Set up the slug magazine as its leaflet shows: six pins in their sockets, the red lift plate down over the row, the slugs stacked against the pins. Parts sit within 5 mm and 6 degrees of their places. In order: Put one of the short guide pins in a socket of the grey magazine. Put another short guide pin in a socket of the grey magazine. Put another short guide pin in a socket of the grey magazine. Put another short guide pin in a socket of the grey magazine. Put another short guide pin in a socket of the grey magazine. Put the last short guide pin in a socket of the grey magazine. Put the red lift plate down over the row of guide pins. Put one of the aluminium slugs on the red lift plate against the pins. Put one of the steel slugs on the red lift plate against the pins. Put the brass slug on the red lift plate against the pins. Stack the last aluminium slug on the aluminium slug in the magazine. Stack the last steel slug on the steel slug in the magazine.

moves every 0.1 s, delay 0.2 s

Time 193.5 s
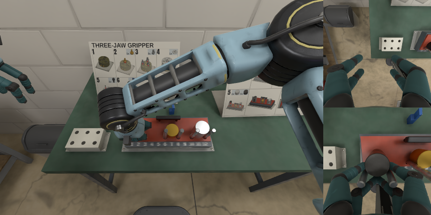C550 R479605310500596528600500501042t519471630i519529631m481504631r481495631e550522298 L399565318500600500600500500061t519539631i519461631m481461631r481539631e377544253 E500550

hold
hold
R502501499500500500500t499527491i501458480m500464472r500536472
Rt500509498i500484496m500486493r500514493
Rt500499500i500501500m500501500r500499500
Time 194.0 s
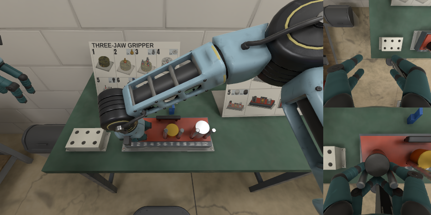C550 R479605310500596529600500501042t519471630i519529631m481504631r481495631e550522298 L399565318500600500600500500061t519539631i519461631m481461631r481539631e377544253 E500550

R501500499t501497500i500503500m500503500r500497500
Rt500496500i500505500m500505499r500495499
Rt500484501i500517500m500527500r500473500
Rt500483500m500531500r500469500
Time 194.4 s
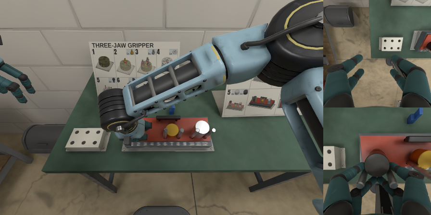C550 R479606311500596529600500501048t519468630i519532631m481507631r481492631e550523298 L399565318500600500600500500061t519539631i519461631m481461631r481539631e377544253 E500550

Rt500492500i500508500
Rt500503500i500498500
Rt500508500i500494499
Ri500494500
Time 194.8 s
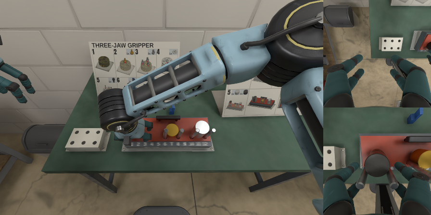C550 R479606310500596529600500501075t519454631i519545631m481536631r481464632e550523298 L399565318500600500600500500061t519539631i519461631m481461631r481539631e377544253 E500550

hold
R501497499
R501485495
R501470492501500500500
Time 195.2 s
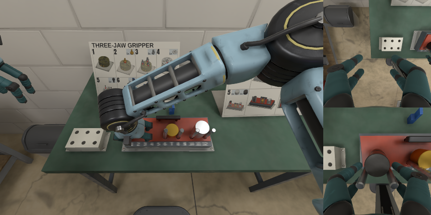C550 R479606310500596529600500501062t519461631i519539631m481539631r481461631e550523298 L399565318500600500600500500061t519539631i519461631m481461631r481539631e377544253 E500550

R503455487
R506447483
R520449479
R536456475
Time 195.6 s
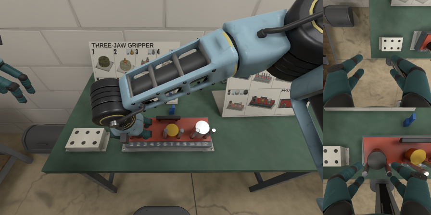C550 R479595308499596530600500501062t519461631i519539631m481539631r481461631e552519296 L399565318500600500600500500061t519539631i519461631m481461631r481539631e377544253 E500550

R550464473500500500500
R557469473e555483483
R554475475
R546480479
